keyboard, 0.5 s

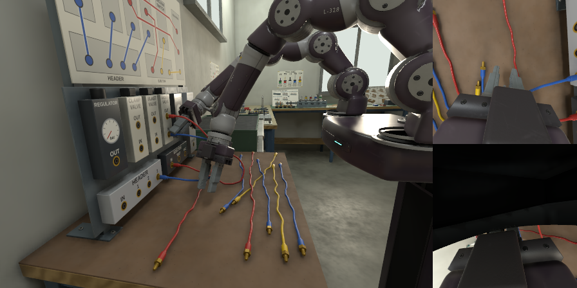R -154 144 741, -56 55 -62, 12 79 59, 11. L -37 266 548, -28 91 -31, -82 -6 57, 25. Base. Camera 330, -1 25 97, 100 4 0

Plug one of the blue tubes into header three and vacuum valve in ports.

R> a6 r1 w1 x11 L> d1
